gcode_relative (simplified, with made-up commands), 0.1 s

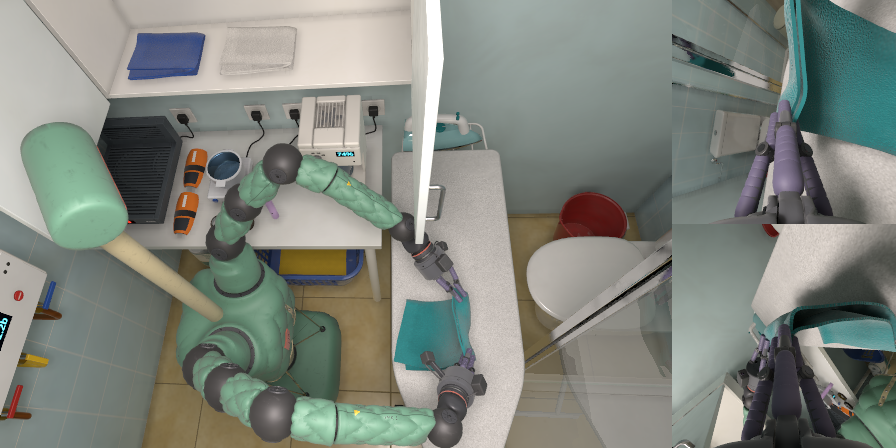R 713 -136 1081, 33 71 -62, -8 -64 -77, 9. L 704 26 1062, 61 -59 -54, -79 -52 -33, 10. Camera 543 -349 2297, -13 43 -89, 99 5 -12

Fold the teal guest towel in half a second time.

T1 G91 G1 X-1.1 Y1.3 Z-0.7 A0.5 B-2.3 C-2.4 S0.6
T2 G91 G1 X0.0 Y0.0 Z0.0 A0.0 B0.0 C0.0 S0.0
